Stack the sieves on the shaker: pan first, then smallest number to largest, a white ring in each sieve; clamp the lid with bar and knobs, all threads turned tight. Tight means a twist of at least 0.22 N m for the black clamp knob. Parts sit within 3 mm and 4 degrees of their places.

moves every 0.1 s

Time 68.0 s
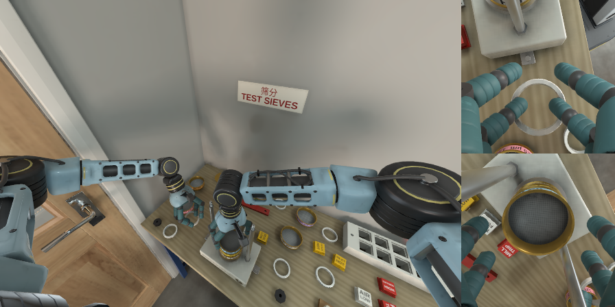C538 R500625309501600500409501458086t519449631i519551631m481551631r481449631e569549284 L465635327535588467432500427027t519522631i519478631m481482630r481519630e396555296

R501464499 L502468499499513499500m500474502r500525503
R501451498 L502460499498517499500r500526503
R501443499 L502455499498520499500m500473502
R501438499e501472494 L502454499498522498500m500472502r500527503e512485509
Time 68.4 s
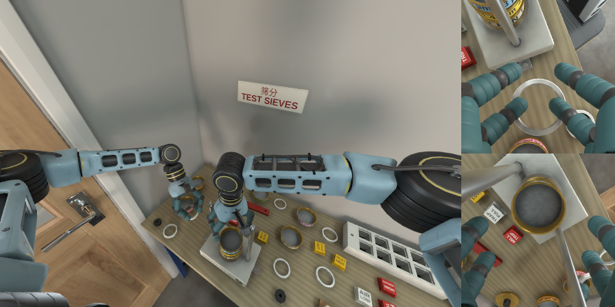C538 R500610309500600500409501458086t519449631i519551631m481551631r481449631e571543283 L465622327530586459419500441027t519522631i519478631m481482630r481519631e398552297

R504437500e501472493 L502454500497523499500m500471502r500528502
R511437501499499500500e506473491 L502455500497523499500m500470502
R526447503499496500500 L503456499497523499500r500529502
R543464506500492500500 L504457498497523499500m500469502
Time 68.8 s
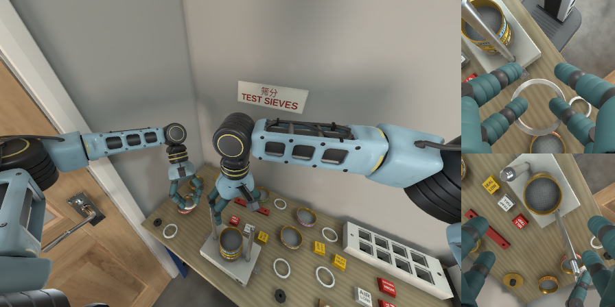C538 R504588309500600500410500457086t519449631i519551631m481551631r481449631e574533280 L465606327518585450406500466027t519522631i519478631m481482630r481519631e403546300

R556483509500488500500 L508459495497523500500m500468502r500530502
R562499511500485500500 L512460493497523500500m500467501r500531501
R563512511500484499500e542512484 L518464489497523500500m500466501
R560523510500483499500e539515483 L523468485497523500500r500532501
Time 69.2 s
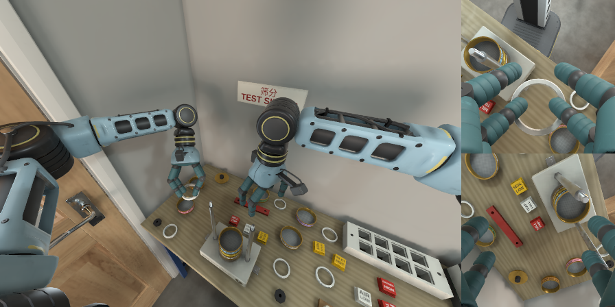C538 R524586313500600500418500442086t519449631i519551631m481551631r481449631e590535274 L468592325503583444400500494027t519522631i519478631m481482630r481518631e410542304

R554534508500482499500e534519484 L528474481497523500500m500465501r500533501
R547543507500482499500 L532480478497523501500m500465501r500534501e537487513
R541550506500482499500 L536487475497523501500m500464500e541489513
R535554505500482500500 L539492473497523501500m500463500r500535501e544492512
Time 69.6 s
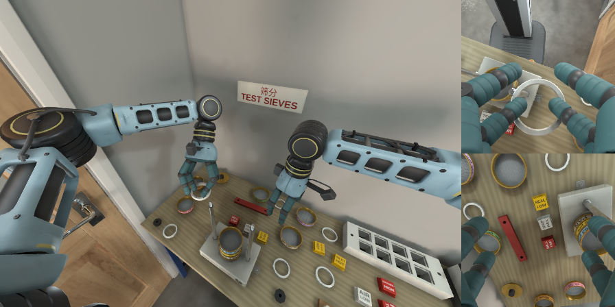C538 R541600317500600500433500426086t519449631i519551631m481551631r481449631e601543269 L479584318486581443403499523027t519522631i519478631m481482630r481518631e422537309

R531557504500482500500 L542500472497523500500r500536501e547497511
R529558504500482500500 L544507471497522500500m500462500r500537500
R528557504501482499500 L539521473498518500500m500461500
R527557504501483500500 L529539479m500460500r500538500
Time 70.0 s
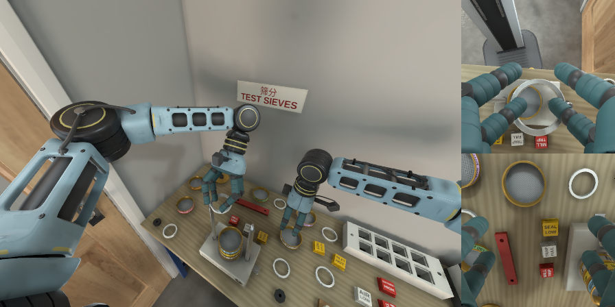C538 R552620319500600499452499412086t519449631i519551631m481551631r481449631e606552266 L493586309470579446413500549027t519522631i519478631m481481630r481518630e438537312

R523555503501485500500 L517555487r500539500e521523507
R517552502501487500500 L507563494m500459499r500540500e513527506
R510545502501489499500 L501563498e509528505
R505538501501492499500 L499559499m500458499r500541499e508529504
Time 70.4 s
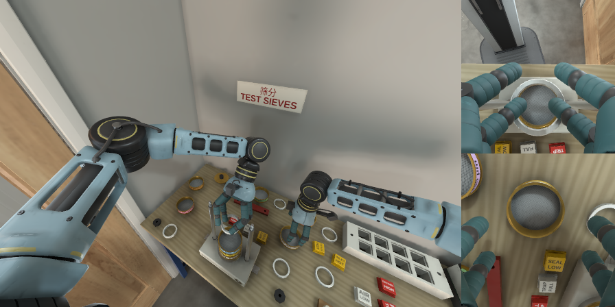C538 R559640320500600500468500405086t519449631i519551631m481551631r481449631e607561265 L498607305468578447414500551027t519522631i519478631m481481630r481518630e444546315

R501526500501494500500 L498552498m500457499r500542499e506524502
R500514498e498505501 L499546498r500543499
L499538499m500456499
L499530499m500456498r500544498
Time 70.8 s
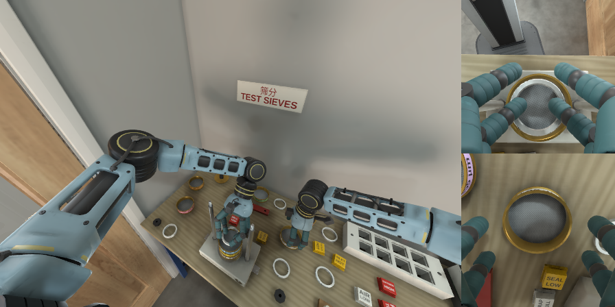C538 R560647320500600500473500404086t519449631i519551631m481551631r481449631e606564265 L498625305468578446414500551027t519522631i519478631m481481630r481518630e447554315

L499522499m500455498r500545498
Lm500454498r500546498
hold
Lm500453498r500547498
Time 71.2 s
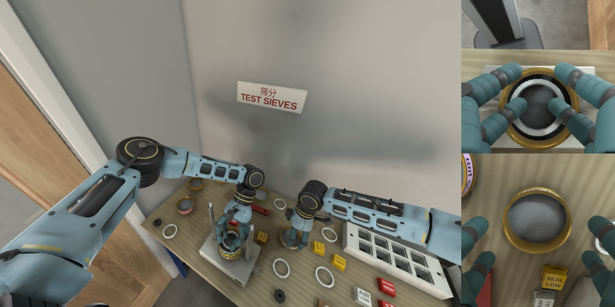C538 R560647320500600500473500404086t519449631i519551631m481551631r481449631e606564265 L498631305468579447414500551027t519522631i519478631m481481630r481518630e448557315

L499499499
hold
hold
Lr500548498
R498500500 L498500500
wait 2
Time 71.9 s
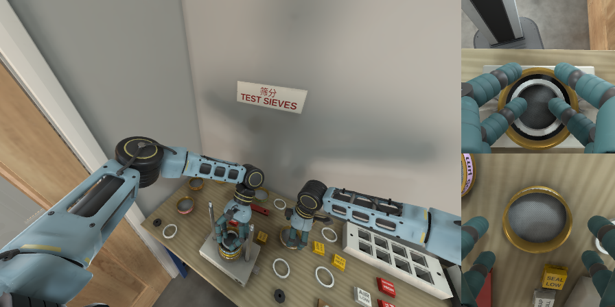C538 R559647320500600500473500404086t519449631i519551631m481551631r481449631e606564265 L498631305468579447414500551027t519522631i519478631m481481630r481518630e447557315

hold
hold
R500509499 L499501499
R500518499 L499503499
R500523499 L499506499
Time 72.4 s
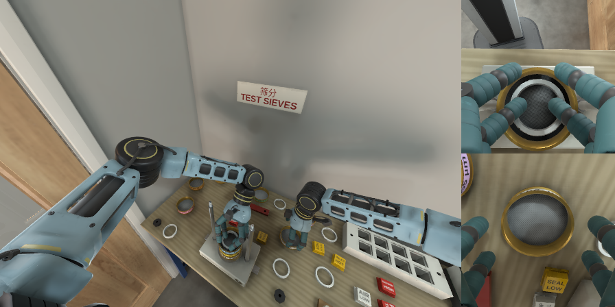C538 R559650320500600500473500404086t519449631i519551631m481551631r481449631e605565266 L498631306468579447414500551027t519522631i519478631m481481630r481518630e447557315

R500521499500500499500 L499506499
R499518500 L499505499
R499514499
R499508499
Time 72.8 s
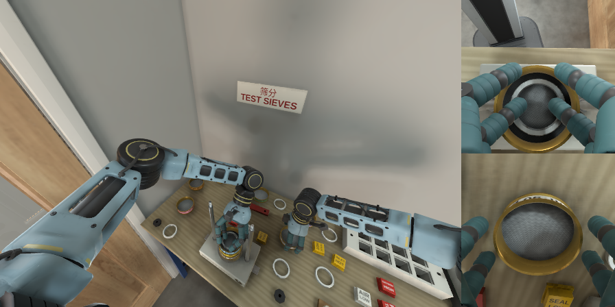C538 R560657320500600500473500404086t519449631i519551631m481551631r481449631e603569267 L498633306469579447414500551027t519522631i519478631m481481630r481518630e448558315

R500503499
hold
hold
hold
Rt500510500i500489500m500489500r500510500 Lt500494500i500505500m500491503r500509503
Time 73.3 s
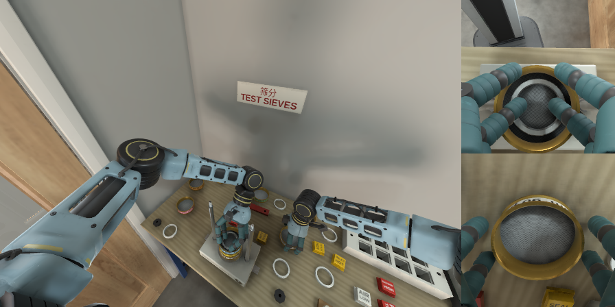C538 R560658320500600500473500404086t519449631i519551631m481551631r481449631e603569267 L498633306469579447414500551027t519522631i519478631m481481630r481518630e448558315

Rt500504501i500495501m500495501r500505501 Lm500500502r500500502
Rt500504500i500496500m500497500r500503500 Lt500494500i500505500m500502501r500498501
Rt500505500i500496500m500496500r500504500 Li500505500m500504500r500497500
Rt500504499m500497499r500503499 Lt500496498i500505498m500505498r500494498
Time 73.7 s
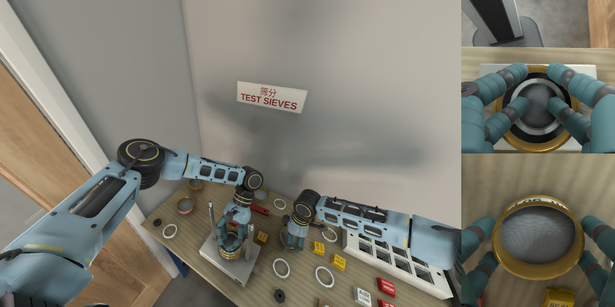C538 R560658320500600500473500404072t519456631i519545631m481545632r481455631e603569267 L498633306469579447414500551014t519515631i519484631m481484631r481516631e448558315

Rt500504500m500496500r500504500 Lt500492497i500511496m500511496r500489496
Rt500501500i500498500m500498500r500501500 Lt499500500i500501500m500501500r500499500
Rt500506500i500491500m500491500r500508500 Lt500502501
Rt500511499i500484499m500485499r500515499
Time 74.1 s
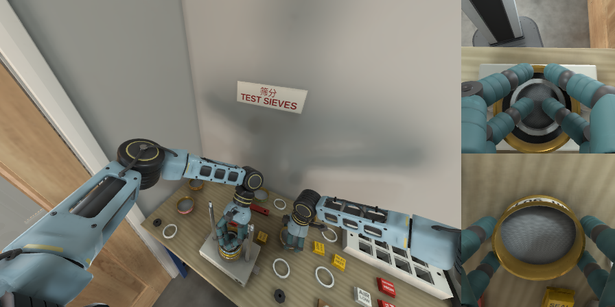C538 R560658320500600500473500404070t519458631i519544631m481543631r481457631e603569267 L498633305468579447414500551009t518513631i519487630m481487630r481513630e448558315

Rt500512499i500482499m500482499r500518499
R499492499 L500494499
R499478499r500516499 L500484499
R498462499500502500500m500484499r500515499 L499476499
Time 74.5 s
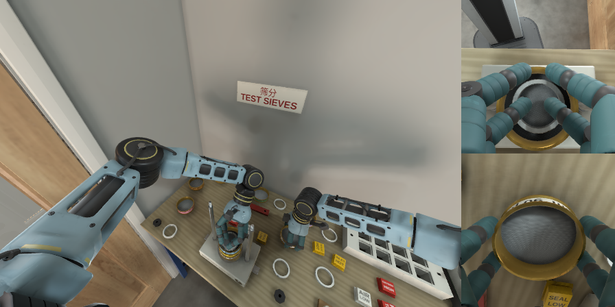C538 R559654320500600500473501404069t519459631i519543631m481543631r481458631e604568266 L498630305469579447414500551011t519514631i519486631m481486631r481514631e447557315

R497448499500506500500t499510500i500484499r500514499e509475496 L499473499
R492441497500511500500e507472497 L499478498
R486437496500514500500t500509500m500485499e503473500 L499487498
R484448496499513500500t500510500e499479503 L499494499
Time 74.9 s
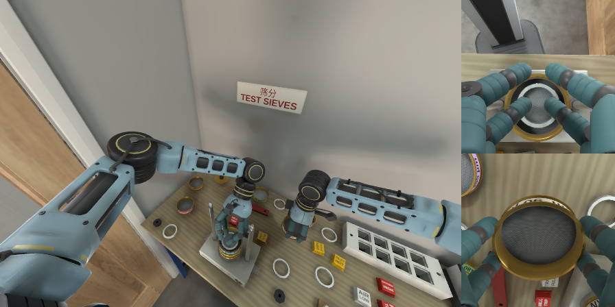C538 R556633320500600501460501408069t519458631i519543631m481543631r481458631e607559265 L498623305469579447414500551011t519514631i519486631m481486631r481514631e445554315

R489469497i500483499m500483499r500515499e498488503
Ri500482499
Rt500511499r500516499
hold
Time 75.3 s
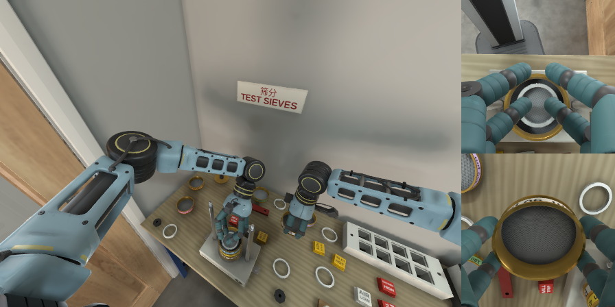C538 R555628319500600500456500410068t519459631i519543631m481543631r481458631e606556265 L498623305468579447414500551011t519514631i519486631m481486631r481514631e445553315

hold
hold
L499486499r500499500
R498497499t499510500i500484499m500484499r500515499 L499471499t500497499i500505498m500505498r500494498
R494487498500503500500 L499455499t500501500i500499500m500499500r500499500e495477498
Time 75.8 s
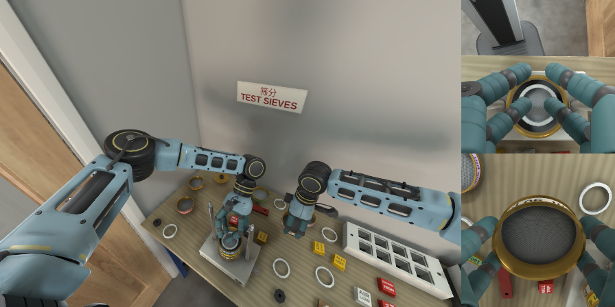C538 R555628319500600500456500410068t519459631i519543631m481543631r481458631e606556265 L498619305469579447414500551010t519513631i519487630m481487631r481513631e444552315

R488474497500506500500 L499446499t500497499i500505498m500506498r500495498
R481461495500510500500 L499439499t500493497i500510496m500510496r500490496
R477453495500513500500t500511499i500483499m500483499 L497436500t500490496i500514494m500515494r500486494
R474447494500515500500e489475508 L485440503499498501500t500503501i500496502m500496502r500504502e486475494
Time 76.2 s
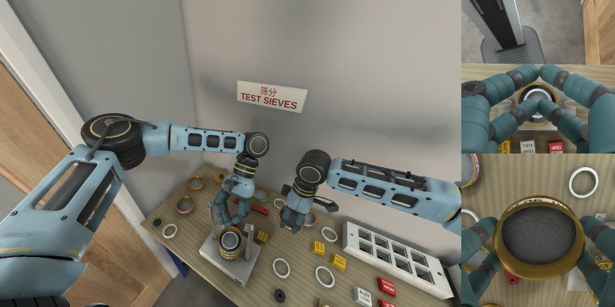C538 R549616318500600500447500415069t519458631i519543631m481543631r481458631e605551267 L497598306469579447414500551000t519508628i519495627m481494628r481506628e442542314

R472444494500516500500e486473509 L471448508499495501500t500505503i500493504m500494503e473478492
R468444493500518500500e482472510 L455465513499490500500e458486491
R463447492500519500500 L444482517500486500500e446497488
R457453491500519500500 L437499519500483501500e443506486
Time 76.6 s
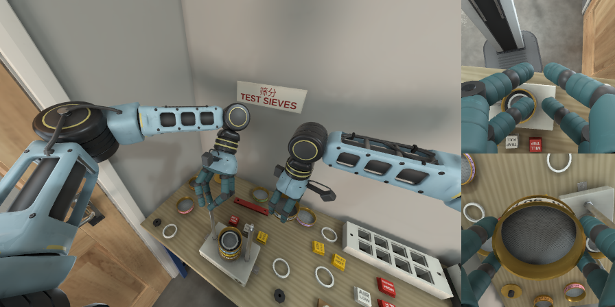C538 R538596316500600501430501429069t519459631i519543631m481543631r481458631e599541270 L484584310475579444409500542008t519513631i519488631m481488631r481512631e427536311

R451461490500518500500 L437510520500481501500e445512483
R445471488499518500500 L440521519499480501500e451516482
R442481487499517500500 L445531517500480501500e456519481
R440492487500516500500 L451542514500479501500e463521482
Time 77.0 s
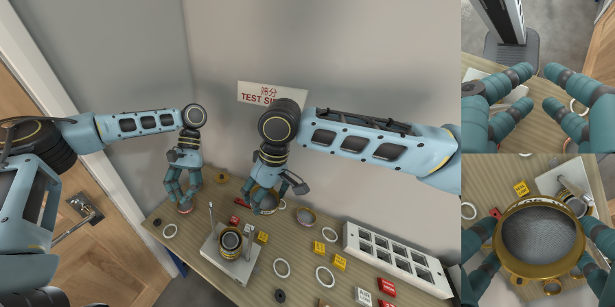C538 R520585312501600500415501447068t519459631i519543631m481543631r481458631e586534275 L464590317489579439402500519008t519513631i519488631m481488631r481512631e409541304

R441504487501514501500 L458550512500479501500
R452523489501510501500 L465555510500479501500
R466541491500505501500 L471558508501479501500
R482554495500502501500e485521510 L474559507501479501500
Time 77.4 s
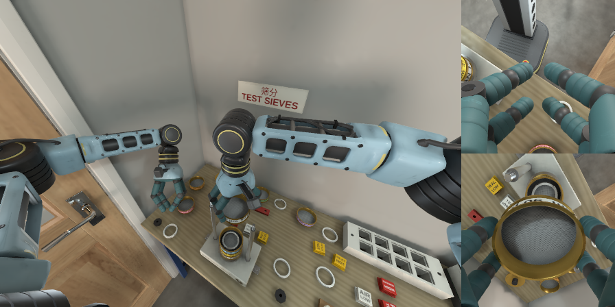C538 R502591309501600500409501459068t519459631i519543631m481543631r481458631e573535281 L451609321505578438400500492008t519513631i519488631m481488631r481512631e400549298

R494559497e493524508 L475560507501479500500
R500558498e499524506 L475559507501480500500
R502554498e498526506 L476558506501481500500
R501546498e496522505 L480554504502484501500
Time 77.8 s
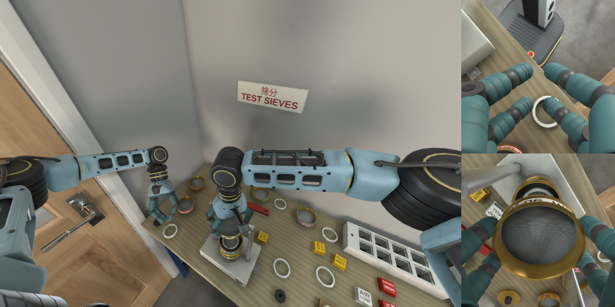C538 R499612308501600500409501459068t519459631i519543631m481543631r481458631e570543283 L442631324521578441406500467008t519513631i519488631m481488631r481512631e396557296

R501539498e498518503 L485550502502486501500
R502532499 L492542501501489501500
R502525499 L496533500501492500500
R501515499 L500520500501495500500
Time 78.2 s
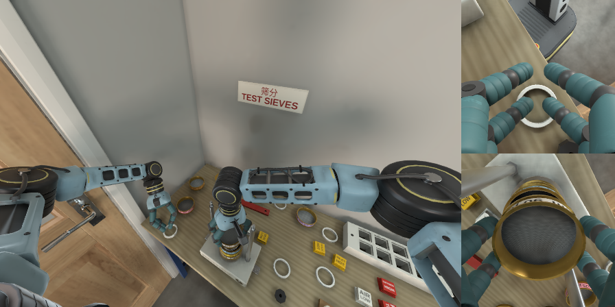C538 R500624308501600500409501459068t519459631i519543631m481543631r481458631e569549284 L438647325529578445411499453008t519513631i519488631m481488631r481512631e397562296

hold
hold
R501499498
hold
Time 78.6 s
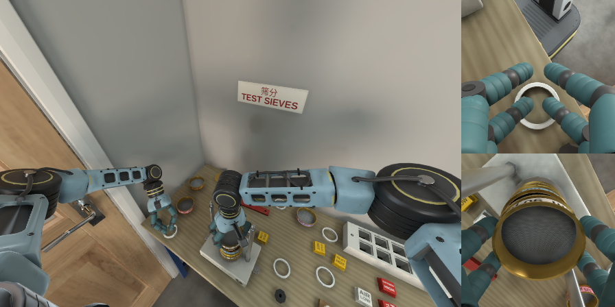C538 R500626308501600500409501459068t519459631i519543631m481543631r481458631e569550284 L438650325530579446412500452008t519513631i519488631m481488631r481512631e397563296

hold
hold
L501499498
R502499498 L502498498
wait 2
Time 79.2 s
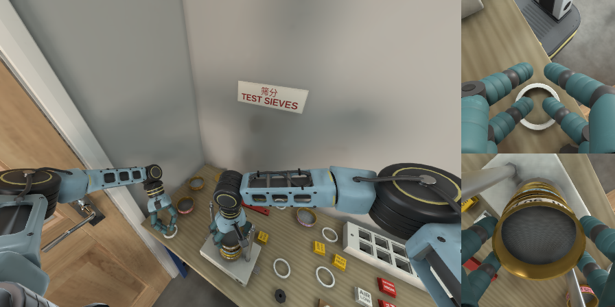C538 R500626308501600500409501459068t519459631i519543631m481543631r481458631e570550284 L438650325530579446412500452008t519513631i519488631m481488631r481512631e397563296

hold
hold
R501504499 L501507499
R501509500 L500515499
R501511500 L500519498
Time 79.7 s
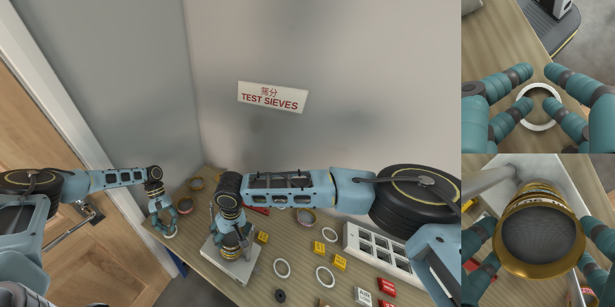C538 R500628308500600500409500459068t519459631i519543631m481543631r481458631e569551284 L438652325530578446412500452008t519513631i519488631m481488631r481512631e398564297

R501509499 L500517498e509506507
R501505499t500510500i500484499m500484499r500514499 L501514498
L501511499
hold
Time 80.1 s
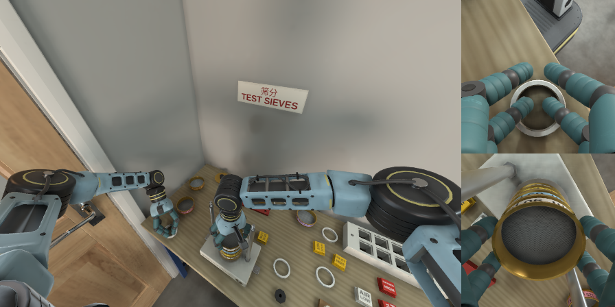C538 R500630309500600500409500459069t519458631i519543631m481543631r481458631e569552284 L438658325530578446412500452008t519513631i519488631m481488631r481512631e401566299

hold
Ri500483499m500483499r500516499
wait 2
Rt500505500i500491500m500491500r500508500 Lt500509500i500490500m500489500r500511500
Rt500501500i500501500m500501500r500499500 Lm500487500r500513500
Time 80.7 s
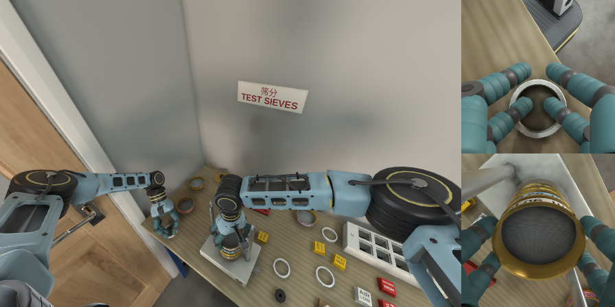C538 R500630309500600500409500459069t519458631i519543631m481543631r481458631e569552285 L438658325530579446412500452016t519517631i519484631m481485631r481515631e401567299

Rt500498500i500502500m500502500r500498500 Lm500486500r500513500
Rt500496500i500504500m500504500r500496500 Lm500488501r500512501
Rt500491500i500507500m500507500r500492500 Lm500487501r500512501
Ri500507500m500507500 Lm500487502r500513502
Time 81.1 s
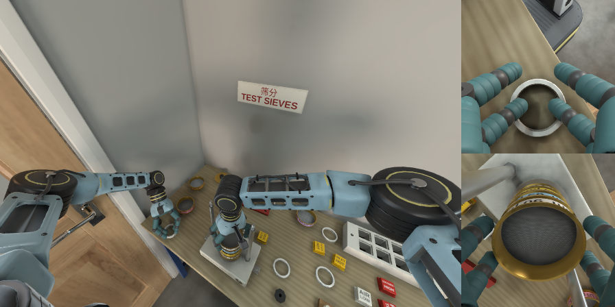C538 R500630309501600500409501459081t519452631i519549631m481548631r481452631e569552285 L438658326530579446412500452027t519521631i519478631m481482629r481518629e401567299

Rt500495500i500503500m500504500r500495500 Lm500487502r500513502
Rr500498500 Lm500486503r500514503
R501494499t499500500 L500494499m500485503
R501485499 L500480499m500485504r500515504
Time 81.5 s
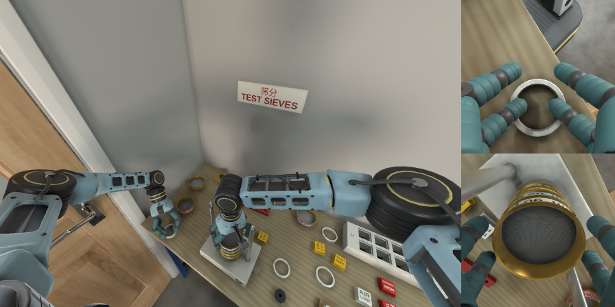C538 R500629309500600500409500459086t519449631i519551631m481551631r481449631e569552284 L438657325530579446412500452027t519522631i519478631m481482629r481518629e401566299

R501476499 L502463498503502501500m500484504r500516504
R501473498 L504450497507506504500m500483504r500517504
R501477497 L507444495511511505500r500518503
R501487498 L511442494513514506500m500482503
